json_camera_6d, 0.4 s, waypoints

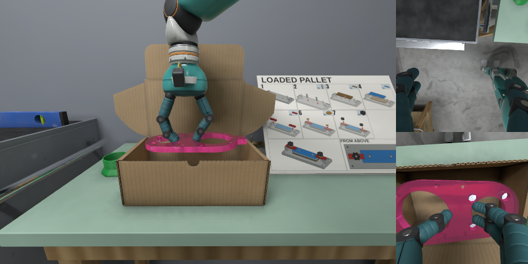R -27 10 339, 0 97 24, -100 0 0, 30, tips 0 -24 145, 12 23 146, -12 23 146. L -480 -146 95, 0 97 25, 100 0 0, 126, tips 0 75 145, 12 -74 147, -12 -74 147. Base. Head 0 14. Camera 1072, 0 -97 -25
{"right": {"position": [-0.027, 0.010, 0.339], "rotation": [0.002, 0.235, -0.972, -1.000, 0.000, -0.002], "gripper": 0.030, "thumb": [0.000, -0.024, 0.145], "index": [0.012, 0.023, 0.146], "middle": [-0.012, 0.023, 0.146]}, "left": {"position": [-0.480, -0.146, 0.095], "rotation": [0.001, -0.248, 0.969, 1.000, 0.003, 0.000], "gripper": 0.126, "thumb": [0.000, 0.075, 0.145], "index": [0.012, -0.074, 0.147], "middle": [-0.012, -0.074, 0.147]}, "base": [0.000, 0.000, 0.000], "head": [0.001, 0.251]}

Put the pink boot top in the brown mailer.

{"right": {"position": [-0.028, 0.083, 0.361], "rotation": [0.003, 0.238, -0.971, -1.000, 0.000, -0.003], "gripper": 0.015, "thumb": [0.000, 0.005, 0.132], "index": [0.012, 0.001, 0.138], "middle": [-0.012, 0.000, 0.138]}, "left": {"position": [-0.480, -0.145, 0.095], "rotation": [0.001, -0.248, 0.969, 1.000, 0.002, -0.001], "gripper": 0.126, "thumb": [0.000, 0.075, 0.145], "index": [0.012, -0.074, 0.147], "middle": [-0.012, -0.074, 0.147]}, "base": [0.000, 0.000, 0.000], "head": [0.004, 0.251]}
